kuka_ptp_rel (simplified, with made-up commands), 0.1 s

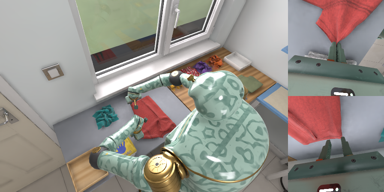R joints 77 4 -110 53 -133 74 58, 570 -83 62, 25 -17 -95, 29 95 -10, 30. L joints 60 26 -99 101 -152 89 136, 349 84 34, 0 0 -100, -98 17 0, 3. Torso joints 385. Base. Camera 36 374 1049, 42 -45 -79, -69 -72 5

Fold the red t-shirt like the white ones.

R: PTP_REL {A1 -0.48, A2 -1.02, A3 -0.17, A4 -1.81, A5 0.03, A6 -0.68, A7 -1.36}
L: GRIP(5.2)
